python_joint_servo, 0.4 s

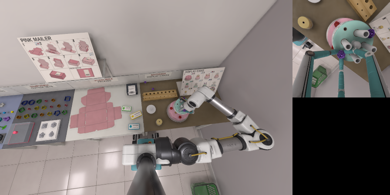R joints 110 88 -104 133 -94 93 -63, 325 -341 228, 10 -9 -99, 30 -95 11, 19, tips 0 -16 198, 13 8 199, -14 9 198. Torso joints 409. Base. Camera 45 -11 1112, 42 -1 -91, -3 -100 0
arm.servo_j([1.917, 1.540, -1.815, 2.326, -1.641, 1.619, -1.106])
arm.gripper.move(0.019)
arm.move_thumb(0.000, -0.016, 0.198)
arm.move_index(0.013, 0.008, 0.199)
arm.move_middle(-0.014, 0.009, 0.198)
torso.move(0.409)
base.move(0.000, 0.000, 0.000)

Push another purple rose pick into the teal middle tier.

arm.servo_j([1.898, 1.541, -1.824, 2.322, -1.659, 1.600, -1.109])
arm.gripper.move(0.004)
arm.move_thumb(0.000, 0.002, 0.192)
arm.move_index(-0.013, -0.008, 0.187)
arm.move_middle(0.012, -0.007, 0.186)
